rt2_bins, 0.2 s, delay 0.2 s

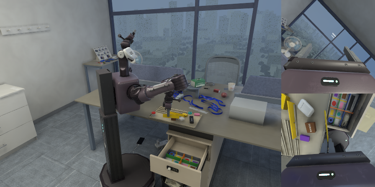R 353 -152 395, -1 1 -100, -59 -81 0, 2. L 295 442 999, 56 77 30, 46 -60 65, 110. Base. Camera -390 -1376 1179, 35 86 -38, 92 -40 -5

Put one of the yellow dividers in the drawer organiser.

0 121 100 108 129 128 151 255 128 128 128 128 128 128 0 128 128 128
